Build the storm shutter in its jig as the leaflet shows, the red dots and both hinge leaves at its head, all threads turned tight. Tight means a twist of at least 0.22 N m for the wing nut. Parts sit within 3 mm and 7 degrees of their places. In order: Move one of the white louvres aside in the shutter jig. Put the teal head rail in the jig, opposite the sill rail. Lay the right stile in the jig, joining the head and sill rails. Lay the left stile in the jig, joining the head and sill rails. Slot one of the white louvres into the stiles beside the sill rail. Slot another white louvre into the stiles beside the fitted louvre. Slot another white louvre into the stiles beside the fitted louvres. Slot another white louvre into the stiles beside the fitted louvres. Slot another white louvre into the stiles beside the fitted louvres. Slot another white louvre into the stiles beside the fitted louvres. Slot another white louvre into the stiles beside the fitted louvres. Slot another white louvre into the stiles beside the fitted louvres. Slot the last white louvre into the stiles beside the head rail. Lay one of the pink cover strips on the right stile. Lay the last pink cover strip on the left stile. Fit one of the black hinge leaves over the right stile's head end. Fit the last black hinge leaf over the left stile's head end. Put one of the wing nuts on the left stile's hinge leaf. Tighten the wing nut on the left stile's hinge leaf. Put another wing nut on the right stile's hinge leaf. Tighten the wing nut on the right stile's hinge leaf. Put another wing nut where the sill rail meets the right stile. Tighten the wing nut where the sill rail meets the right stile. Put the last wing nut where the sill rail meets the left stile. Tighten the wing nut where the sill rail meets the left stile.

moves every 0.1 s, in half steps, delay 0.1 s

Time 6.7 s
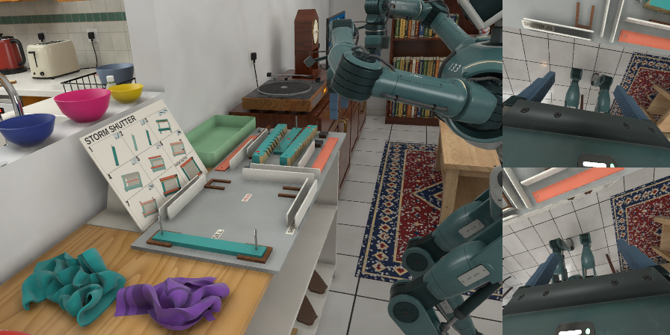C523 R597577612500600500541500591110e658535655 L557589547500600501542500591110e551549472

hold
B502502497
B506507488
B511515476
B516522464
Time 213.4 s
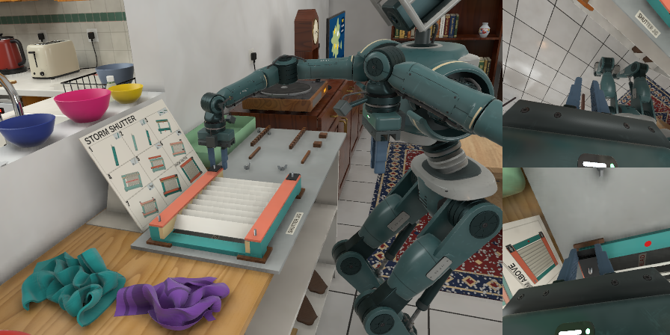C523 R465640578500600500594500465032e525572623 L560595459500600500500500600018e612568411

hold
hold
R500502500500500500513
hold
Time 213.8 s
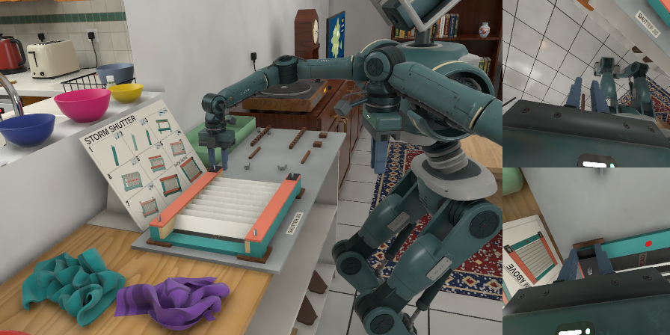C523 R465640578499600499594501465032e525572624 L560595459500600500500500600018e612568410

hold
hold
R499494502
R499486502
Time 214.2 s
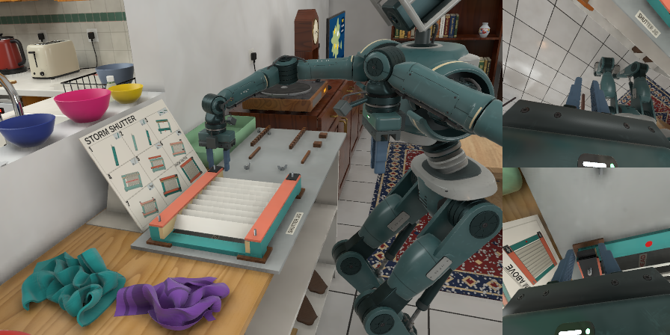C523 R465641578499600499594501465045e525572624 L560595459500600500500500600018e612568410

R501474503
R503462507
R506462525
R513470548501498498500
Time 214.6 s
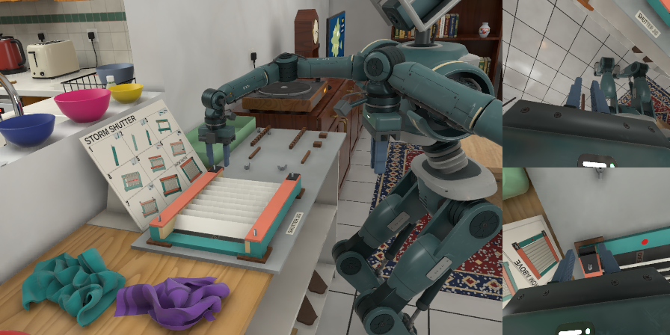C523 R465636579498600499594501465045e526569625 L560595459500600500500500600018e612568411

R522482576501496498500
R526492597500496500500
R528500608500496500476
R531504612500496500500
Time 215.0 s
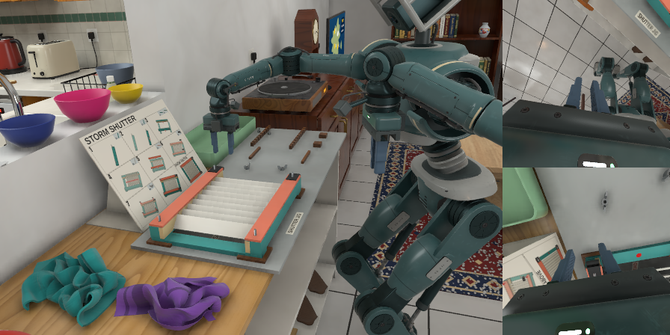C523 R469631594499600499594501467045e531567638 L560595459500600500500500600018e612568411

R531502612501496498500
R530502609501496498500e552494564
R530502609501496498500
R531502612500496500500
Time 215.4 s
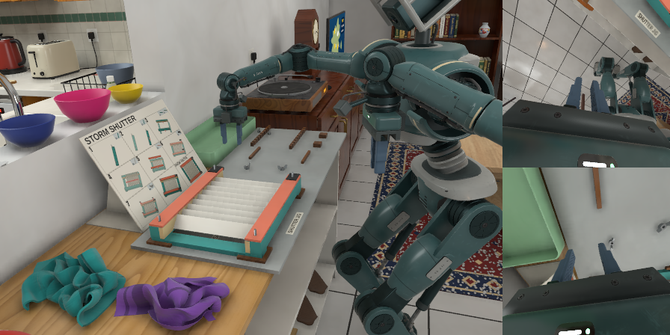C523 R476632617499600500595501470041e542566654 L560595459500600500500500600018e612568411

R531502612500496500500
R531502612500496500500
R529502611501496498500
R529502611501496498500
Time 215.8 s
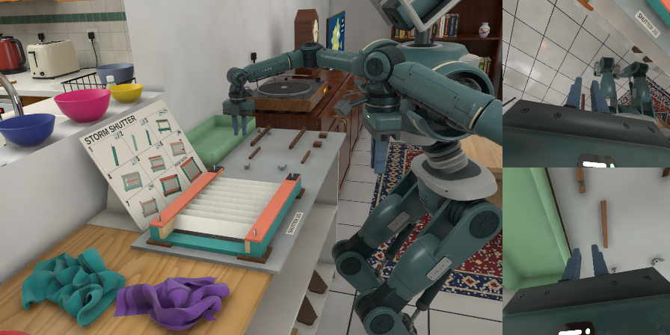C523 R482632641498600499596501473021e554567665 L560595459500600500500500600018e612568411

R530502609500496500500
R531502612500496500500
R529502611500496500500
R529502611
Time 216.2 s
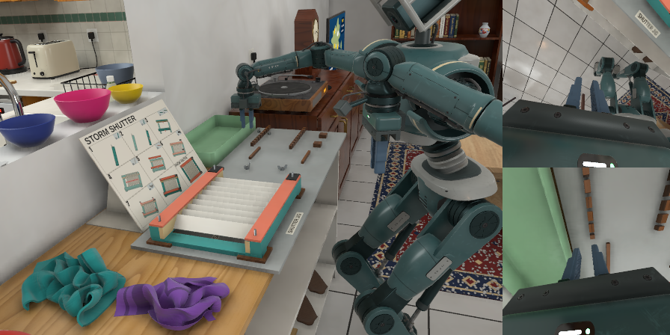C523 R488633664499600499597501476021e564569671 L560595459500600500500500600018e612568411

R530502609502496501500
R532502610503496499500
R529504604501496498500e503500502
R524510589500496500500e497500498
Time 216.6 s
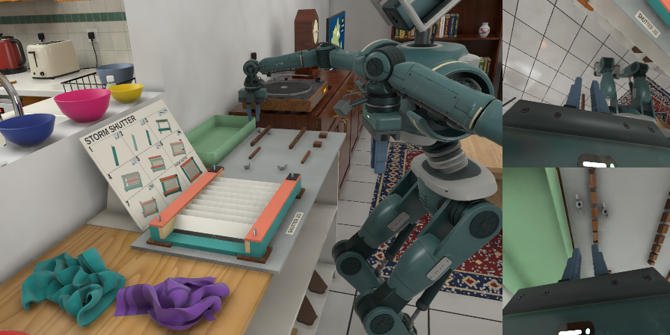C523 R494633688498600499598501479021e569570673 L560595459500600500500500600018e612568411

R516512563e495502497
R511514537e494504499
R504510516
hold
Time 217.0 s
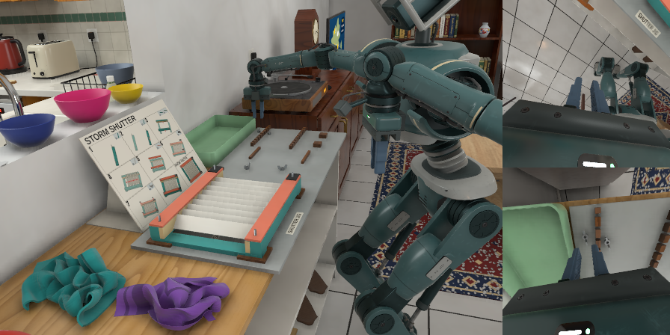C523 R498635702498600499598501480021e568570673 L560595459500600500500500600018e612567411

hold
hold
hold
R500506500
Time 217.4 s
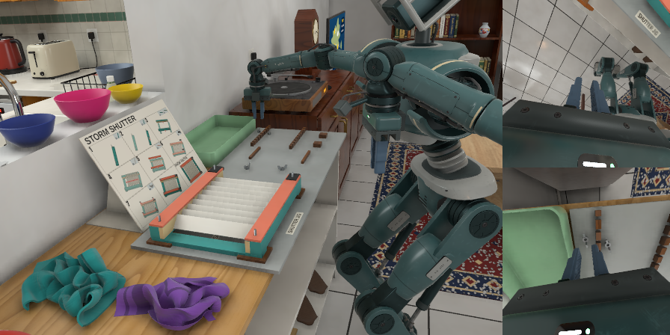C523 R498636703498600499598502480021e568570673 L560595459500600500500500600018e612567411

R499514502
R497526501
R498534499
R500540500500502500500
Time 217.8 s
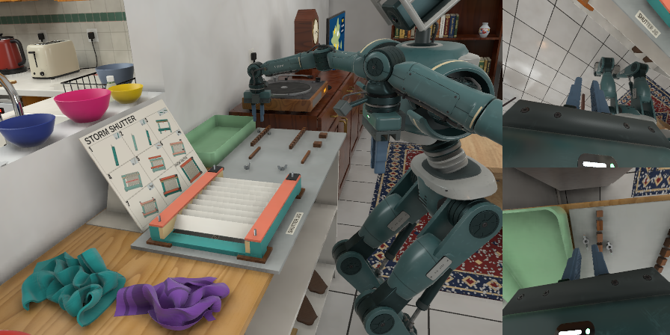C523 R498640703498600499598502480021e567571672 L560595459500600500500500600018e612567411

R500542500
R499540502
R498534499
R500524500
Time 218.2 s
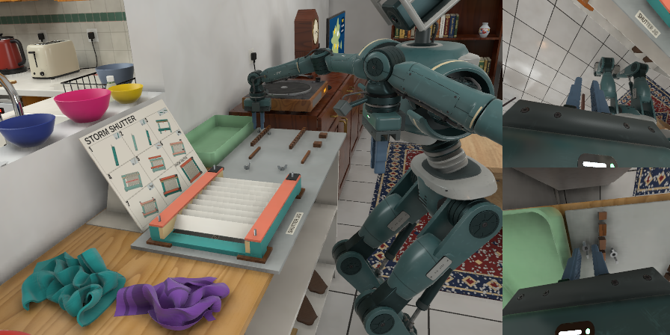C523 R498649703498600499598501480021e565574671 L560595459500600500500500600018e612567411

R500514500
hold
R498502499
hold
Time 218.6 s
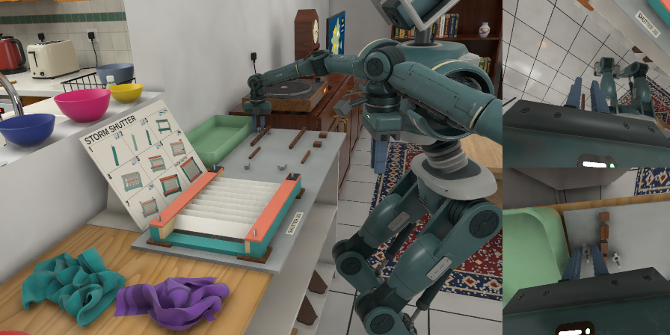C523 R498651703498600499598502479021e564576671 L560595459500600500500500600018e612567411

R500500500500500500479
hold
hold
hold
hold
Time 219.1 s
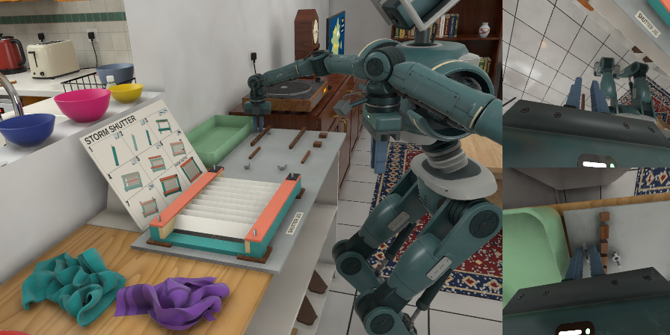C523 R498651703498600499598502479013e564576671 L560595459500600500500500600018e612567411

hold
R500492500
R500482500
R498470492500498500500
R495462478500494500500
R487464455501490498500
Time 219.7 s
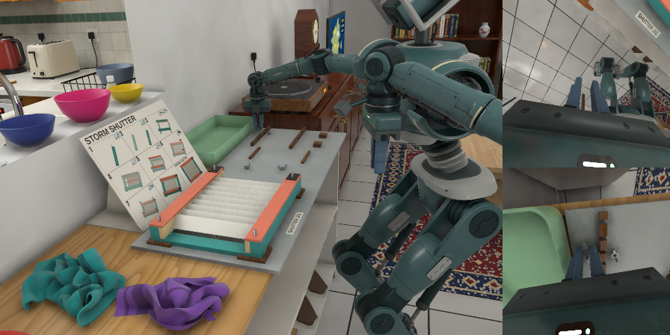C523 R498648702498600499598502480013e565574671 L560595459500600500500500600018e612567411

R481472430501484498500
R475480410500478500500
R473486397500476500500
R472488392498474499500e487490494
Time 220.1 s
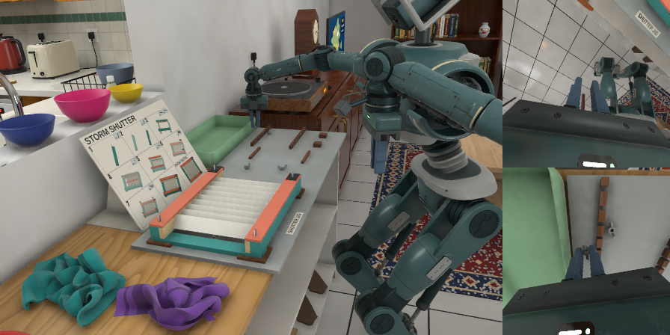C523 R494641689498600500600502491013e567572673 L560595459500600500500500600018e612567411

R470488391498474499500e476490490
R471488394500474500500e472492485
R471490394500474500500e467494480
R471490394498474499500e463492476
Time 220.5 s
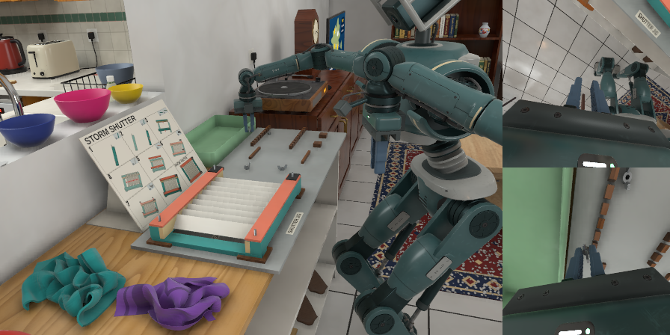C523 R488639666499600500599501510013e563570671 L560595459500600500500500600018e612567411

R471488394498474499500e456492471
R470488391499474502500
R470488391499474502500
R470488391498474499500
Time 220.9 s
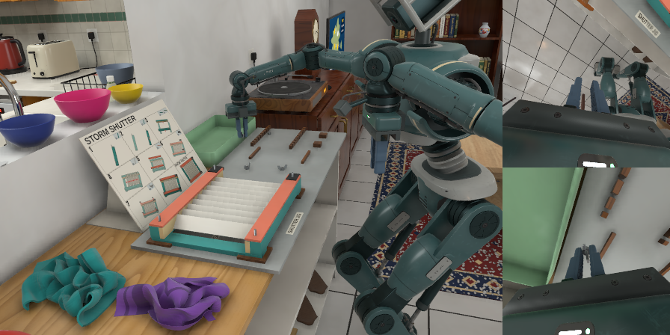C523 R482636643499600500596501529013e554568665 L560595459500600500500500600018e612568411

R472488392498474499500
R471490394500474500500
R471488394500474500500
R471488394500474500500e447490433
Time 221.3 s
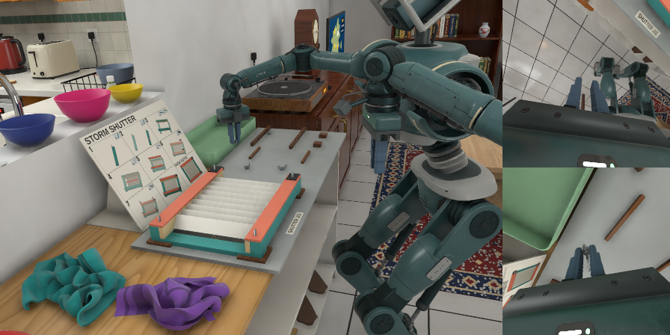C523 R476634620499600499588501547013e543568655 L560595459500600500500500600018e611568410

R472488392499474502500
R471488394499476502500
R471488394500476500500
R471490394500474500500
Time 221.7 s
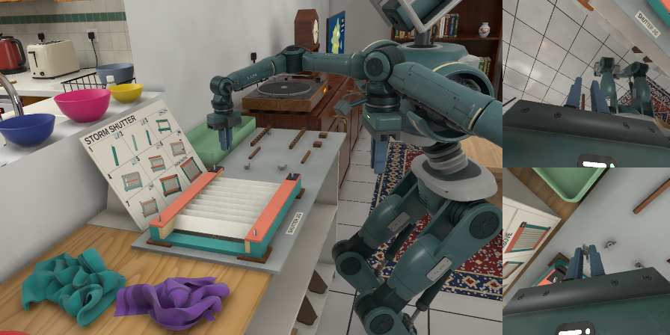C523 R470631598499600499578501563013e532566640 L560595459499600500500500600018e611568411

R471492396499474502500
R477498414499478502500
R484506434500484500500
R489512461500492500500
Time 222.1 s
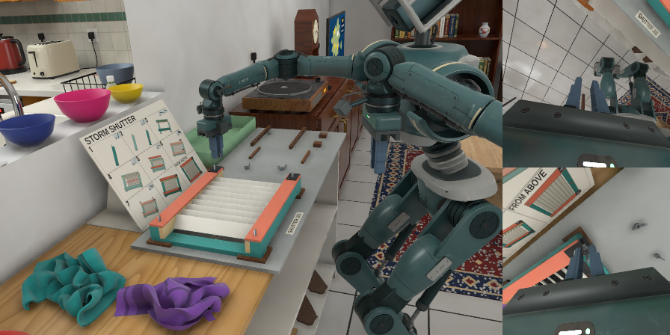C523 R464629576499600499565501576013e525567622 L560595459500600500500500600018e611568411

R494512483500496500500
R498508496
hold
hold
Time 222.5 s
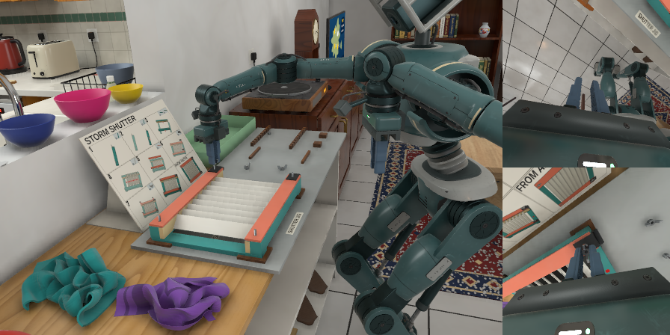C523 R463632571500600499562501578013e523569616 L560595459500600500500500600018e611568411

hold
R500502500
R500506500
R500512500
R500516500
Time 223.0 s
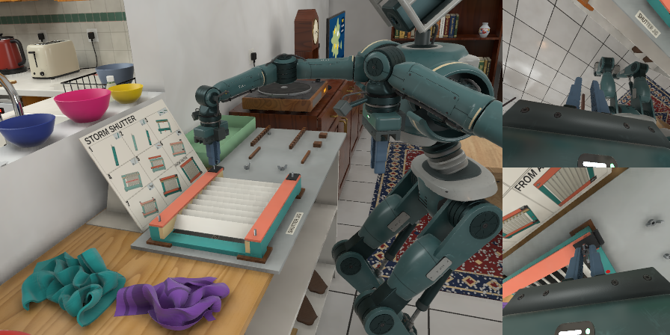C523 R463632571500600499562501578013e523569616 L560595459500600500500500600018e611568411

R500514500
R500512500
hold
hold
